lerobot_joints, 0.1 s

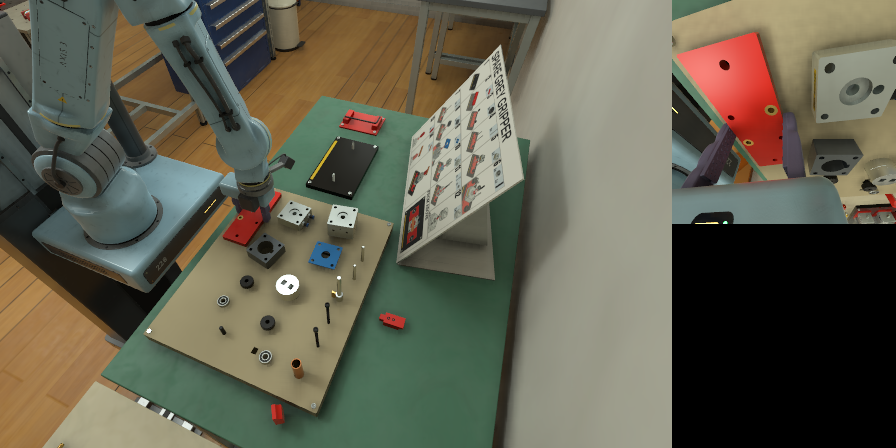R joints -16 25 4 141 -12 16 114, 364 107 15, 0 0 -100, 100 0 0, 55. Torso joints 522. Base. Camera 712 -303 602, -26 58 -77, 92 38 -2
{"j1.pos": -15.7, "j2.pos": 24.9, "j3.pos": 4.4, "j4.pos": 141.1, "j5.pos": -12.2, "j6.pos": 16.2, "j7.pos": 113.9, "grip.pos": 77, "t1.pos": 522.0, "forward.pos": 0.0, "left.pos": 0.0, "turn_left.pos": 0.0}

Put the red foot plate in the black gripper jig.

{"j1.pos": -16.5, "j2.pos": 21.5, "j3.pos": 5.5, "j4.pos": 139.2, "j5.pos": -12.2, "j6.pos": 22.3, "j7.pos": 112.6, "grip.pos": 63, "t1.pos": 522.0, "forward.pos": 0.0, "left.pos": -0.2, "turn_left.pos": 0.0}
